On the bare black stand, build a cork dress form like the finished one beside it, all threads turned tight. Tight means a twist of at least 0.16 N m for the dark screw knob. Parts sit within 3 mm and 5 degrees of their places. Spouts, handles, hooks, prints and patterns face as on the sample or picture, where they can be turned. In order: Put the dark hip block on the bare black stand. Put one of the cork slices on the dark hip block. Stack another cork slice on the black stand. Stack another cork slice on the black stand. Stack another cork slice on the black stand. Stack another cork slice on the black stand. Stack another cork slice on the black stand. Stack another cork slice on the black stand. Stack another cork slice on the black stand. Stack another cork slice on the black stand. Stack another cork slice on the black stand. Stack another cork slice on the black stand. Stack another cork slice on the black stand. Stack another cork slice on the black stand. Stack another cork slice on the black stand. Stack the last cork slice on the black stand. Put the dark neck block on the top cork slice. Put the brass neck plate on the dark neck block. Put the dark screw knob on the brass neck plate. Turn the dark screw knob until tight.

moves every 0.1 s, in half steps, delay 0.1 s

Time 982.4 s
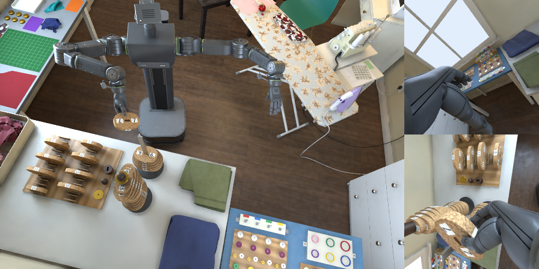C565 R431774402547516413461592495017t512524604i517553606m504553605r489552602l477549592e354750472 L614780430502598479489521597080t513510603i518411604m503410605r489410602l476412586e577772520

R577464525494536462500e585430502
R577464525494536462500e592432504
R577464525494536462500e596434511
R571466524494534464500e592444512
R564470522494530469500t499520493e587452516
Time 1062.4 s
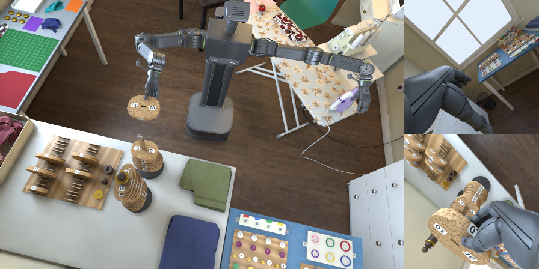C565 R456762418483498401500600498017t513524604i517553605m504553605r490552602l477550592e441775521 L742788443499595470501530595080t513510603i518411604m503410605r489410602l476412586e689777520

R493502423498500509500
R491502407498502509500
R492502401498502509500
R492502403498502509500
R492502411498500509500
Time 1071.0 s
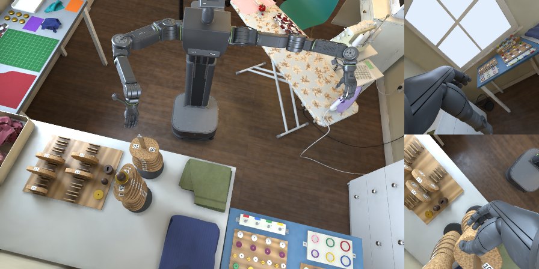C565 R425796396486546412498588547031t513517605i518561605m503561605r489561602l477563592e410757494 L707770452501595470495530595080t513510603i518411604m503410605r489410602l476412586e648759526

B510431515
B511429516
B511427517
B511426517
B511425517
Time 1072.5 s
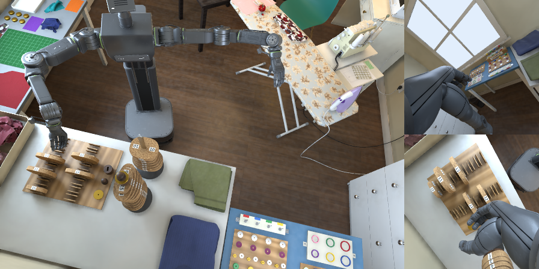C565 R346796362502546411490588546031t513517605i518561605m503561605r489561602l477563592e315757456 L614769465507595470479530593080t513510603i518411604m503410605r489410602l476412586e544758528

B506457509
B505463508
B505468507
B504475506
B503481504
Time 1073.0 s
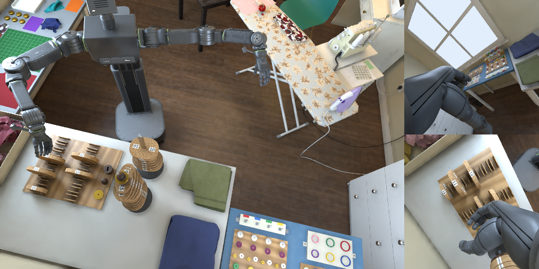C565 R333796356504546411489588545031t513517605i518561605m503561605r489561602l477563592e301757449 L598769465508595471476530592080t513510603i518411604m503410605r489410602l476412586e529758526

B501488503
hold
hold
hold
hold
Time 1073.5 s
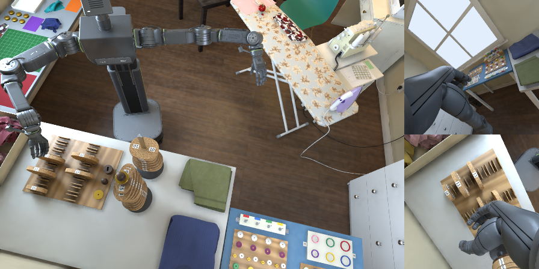C565 R331796354505546411488588545031t513517605i518561605m503561605r489561602l477563592e297757446 L595770466508595471476530592080t513510603i518411604m503410605r489410602l476412586e523758526

hold
hold
hold
hold
hold
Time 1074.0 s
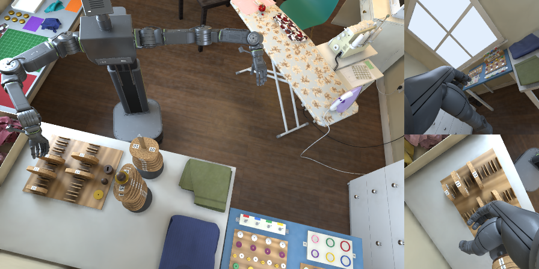C565 R331796354504546411488588545031t513517605i518561605m503561605r489561602l477563592e297757446 L595770466508595471476530592080t513510603i518411604m503410605r489410602l476412586e523758526

hold
hold
hold
R494504502501496502500t500503500i500498500m500498500r500499501
R492508502504490505500t500505499m500499500r500498501l499499500
R488516501507482511500t500502500m500499500r500499500l499500500
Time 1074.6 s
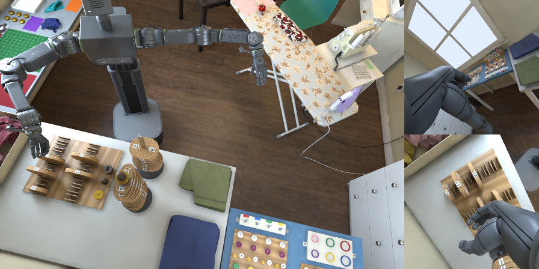C565 R331796354505546411488588545030t513518605i518560605m503561605r489561602l477563592e297757446 L595770466508595471476530592080t513510603i518411604m503410605r489410602l476412586e523758526

R485524500509474516500t500506499i500496499m500499500r500499500l500499500
R481532499512466520500t499499500i499500500
R479538498513460524500i500501500
R477540498515458525500
R477542498515458525500
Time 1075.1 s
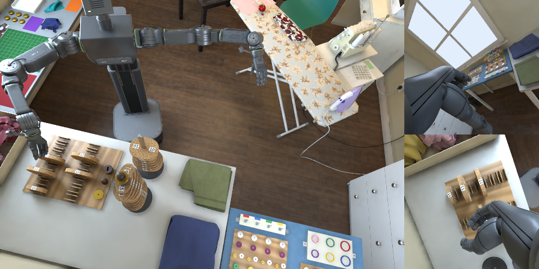C565 R329801354515553416470583547025t513521604i517558605m503559605r489560602l477562592e297758446 L595770466508595471476530592080t513510603i518411604m503410605r489410602l476412586e523758526

R477542498515458525500
R477542498513456525500
R476542496513456525500
R479542498516456527500
R481538497516456527500
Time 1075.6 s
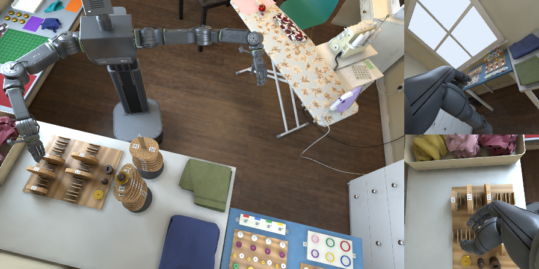C565 R325811353529565430440569540027t512520604i518559605m503559605r489560602l477562592e299761444 L595770466508595471476530592080t513510603i518411604m503410605r489410602l476412586e523758526

R481536497516456527500
R482532496513456525500
R483530498513456525500
R485526498513458525500
R485524500516458527500
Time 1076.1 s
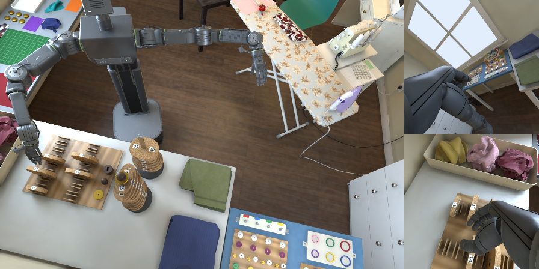C565 R322818353535577446421555527027t512520604i518559605m503559605r489560602l477562592e302763442 L595770466508595471476530592080t513510603i518411604m503410605r489410602l476412586e523758526

R487524499516458527500
R487524499516456527500
R487524499515456525500
R489522499513456525500
R489524499513456525500
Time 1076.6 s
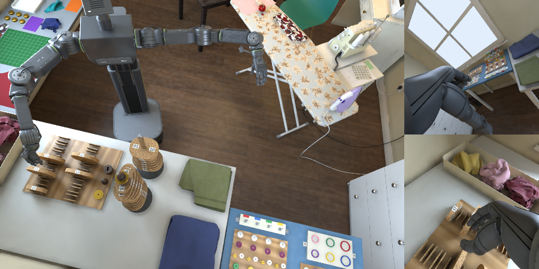C565 R320824353533588465407537505027t512520604i518559605m503559605r489560602l477562592e306765439 L595770466508595471476530592080t513510603i518411604m503410605r489410602l476412586e523758526

R489524499513456525500
R489524499516456527500
R489524499516458527500
R489524499516458527500
R489524499513458525500
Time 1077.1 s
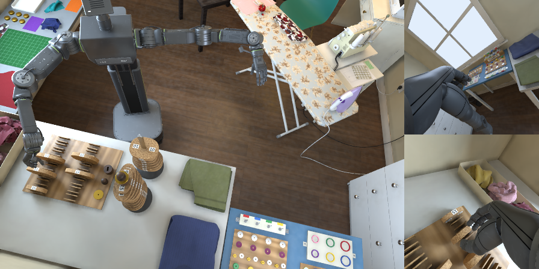C565 R318829353524596483404521479027t512520604i518559605m503559605r489560602l477562592e309766437 L595770466508595471476530592080t513510603i518411604m503410605r489410602l476412586e523758526

R489524499513456525500
R490524501513456525500
R490524501515456525500
R490526501516456527500
R490526501515456525500
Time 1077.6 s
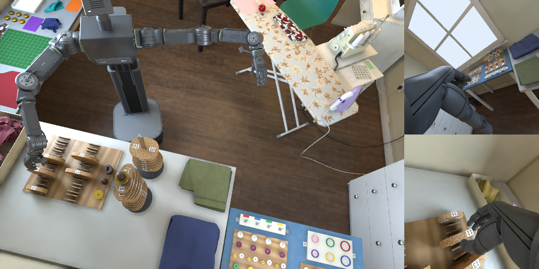C565 R316834352509600498412507453027t512520604i518559605m503559605r489560602l477562592e312768436 L595770466508595471476530592080t513510603i518411604m503410605r489410602l476412586e523758526

R492526500515456525500
R492526500513458525500
R492526500514458527500
R492526500514456527500
R490526503516456527500
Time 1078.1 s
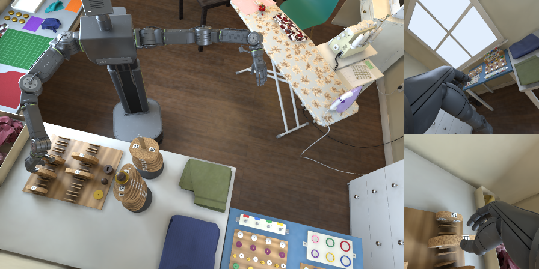C565 R314839352490599508430499429027t512520604i518559605m503559605r489560602l477562592e314771435 L595770466508595471476530592080t513510603i518411604m503410605r489410602l476412586e523758526

R490526503515456525500
R490526503515456525500
R490526503515456525500
R490526503513458525500
R491526505513460524500
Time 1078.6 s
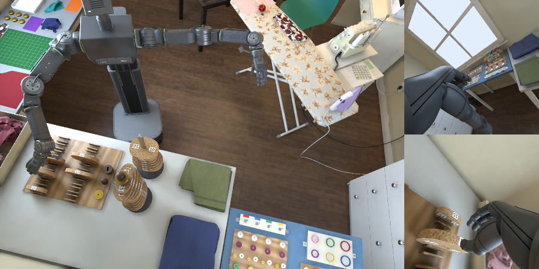C565 R311845352467593513458497409027t512520604i518559605m503559605r489560602l477562592e315773435 L595770466508595471476530592080t513510603i518411604m503410605r489410602l476412586e523758526

R493522504512464522500
R493518504511470518500
R495512504508478512500
R497508503
hold
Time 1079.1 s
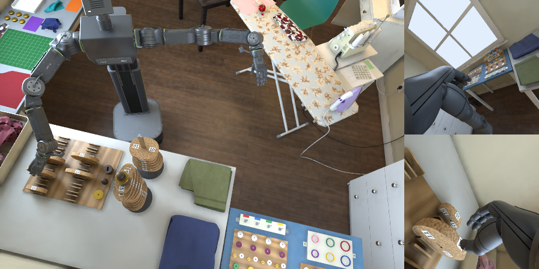C565 R310849353453588511478500402027t512520604i518559605m503559605r489560602l477562592e315774435 L595770466508595471476530592080t513510603i518411604m503410605r489410602l476412586e523758526

hold
hold
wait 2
R493514504
R489532505e503532503
R485548506e504544507
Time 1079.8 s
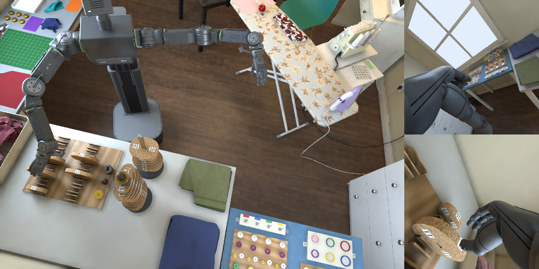C565 R310850353452587510480500402027t512520604i518559605m503559605r489560602l477562592e314775435 L595770466508595471476530592080t513510603i518411604m503410605r489410602l476412586e523758526

R483554507e507550504
R483554507
R485546506
R488534503
R491522505
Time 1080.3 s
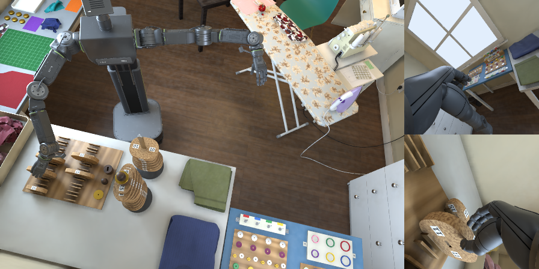C565 R307860353452587510480500402027t512520604i518559605m503559605r489560602l477562592e316783436 L595770466508595471476530592080t513510603i518411604m503410605r489410602l476412586e523759526

hold
R497504503
hold
Rt500502500i500498500m500498500r500497500l500498500
Rt500504500i500496500m500496500r500494500l500496500
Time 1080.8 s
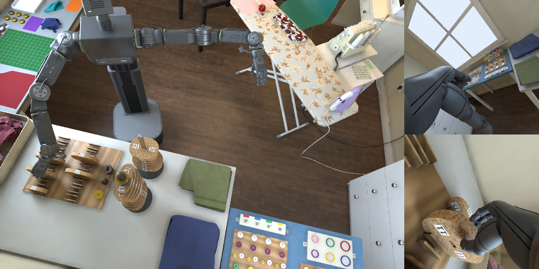C565 R306863354452587510480500402027t512520604i518559605m503559605r489560602l477562592e317785436 L595770466508595471476530592080t513510603i518411604m503410605r489410602l476412586e523759526

Ri500496500m500496500
Rt500503500i500496500m500496500r500494500l500496500
Rt500499500i500496500m500496500r500494500l500495500
Ri500495500m500495500r500499499l500494500
Ri500495500m500501500r500501499l500494500
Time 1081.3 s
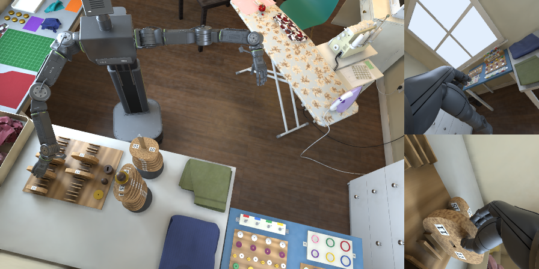C565 R306863354452587510480500402020t512521604i518554605m503554605r489553603l477556592e317785436 L595770466508595471476530592080t513510603i518411604m503410605r489410602l476412586e523759526

Rt500502500i499500500m501500500r500499499l500495500
Rt501511498i499497499m500498499r500499500
Rt502518495i499493497m500495498
Rt502522493i500489496m500494498r500497499
Rt502520494
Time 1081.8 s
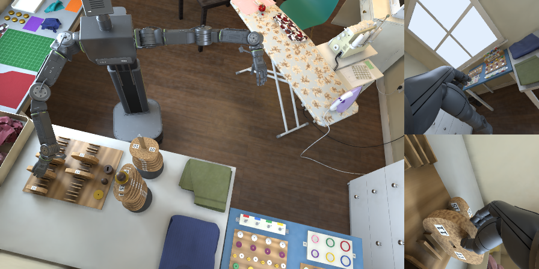C565 R306863354452587510480500402017t512522604i517552605m503552605r489552602l477549592e317785436 L595770466508595471476530592080t513510603i518411604m503410605r489410602l476412586e523759526

Rt502520494i500488496m500493498l500499500
Rr501497499
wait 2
R499494502
R499488502
R499474502
R501458504499502498500
R508442508498506494500
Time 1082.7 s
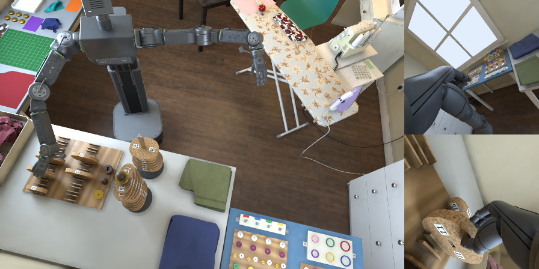C565 R306861353452587510480500402017t513522604i518552605m503552605r490552602l477548592e316784436 L595770466508595471476530592080t513510603i518411604m503410605r489410602l476412586e523759526

R520428513497512488500
R539418521497520480500
R553412527495526472500
R565408534495532468500
R570406537494534464500t500521493m501494497
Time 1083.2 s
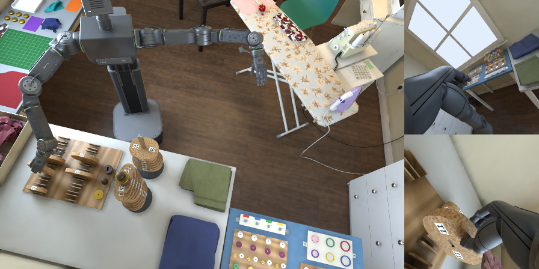C565 R312848356461591512472500404017t513522604i518552605m503552605r490551602l477548592e310774437 L595770466508595471476530592080t513510603i518411604m503410605r489410602l476412586e523759526

R573404538494536464500
R573404538494536462500
R575404538496538462500e492444508
R575406538496538462500e500428508
R575406538496538462500e505422509
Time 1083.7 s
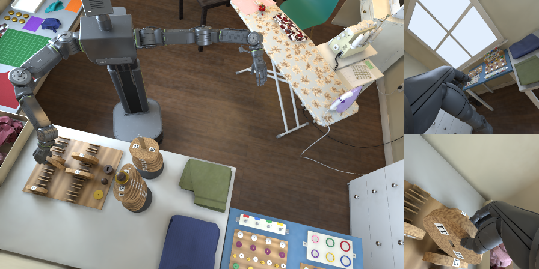C565 R327830363487598514450506413017t513522604i518552605m504552605r490551602l477548592e304764440 L595770466508595471476530592080t513510603i518411604m503410605r489410602l476412586e523758526

R575406540494538462500e507422511
R573406540494538462500e508426512
R574408542496538462500e506432515
R574414542496536462500e509436516
R574422544496536462500e505446517
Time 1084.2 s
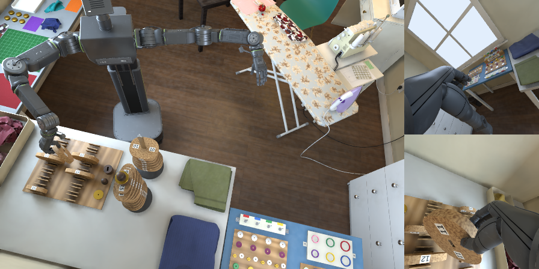C565 R345810371518598508431519430017t513522604i518552605m504552605r490551602l477548592e305747443 L595770466508595471476530592080t513510603i518411604m503410605r489410602l476412586e523758526

R575432546494536462500e502456516
R576442550494538462500e504458515
R576448552496538462500e506458515
R576452552495538460500e506462515
R579452553495538460500
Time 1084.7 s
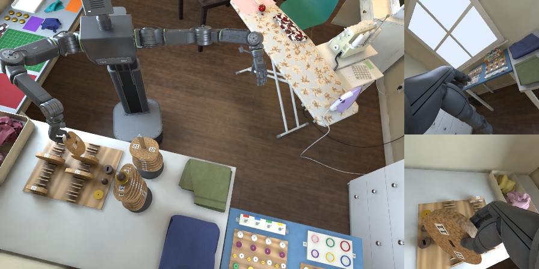C565 R359798379541591497423533445017t513522604i518552605m504552605r490551602l477548592e305740446 L595770466508595471476530592080t513510603i518411604m503410605r489410602l476412586e523758526

R579454553494536462500
R579454553494536462500
R577454554494536462500
R579454553493536460500
R577454554494536462500
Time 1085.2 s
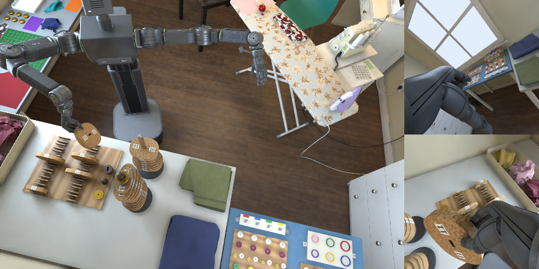C565 R378787389562576479423553465017t513522604i518552605m504552605r490551602l477548592e306733449 L595770466508595471476530592080t513510603i518411604m503410605r489410602l476412586e523758526

R579454553494536462500
R579454553494536462500e530468504
R579454553494536462500e534466503
R579456553493536460500e540464503
R580458551493536460500e545470498
